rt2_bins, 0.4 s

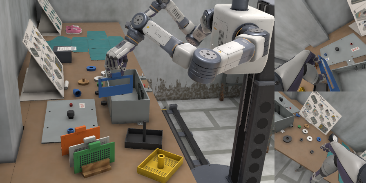R 380 -482 217, 0 0 -100, 100 0 0, 96, tips 15 -12 123, 21 106 124, 4 106 125, -13 107 122, -28 104 102. L 621 165 229, 1 1 -100, -97 -25 -1, 21, tips 14 -22 124, 14 -71 125, 6 -45 63, -10 -43 56, -22 -42 51. Base. Camera 792 1525 752, -17 -90 -40, -98 18 3

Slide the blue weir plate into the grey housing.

0 128 128 128 128 128 128 0 128 128 128 128 128 128 128 128 128 128 128 128 128 128 128 93 65 121 127 128 122 241 128 128 128 128 128 128 128 128 128 128 128 128 128 128 128 128 128 128
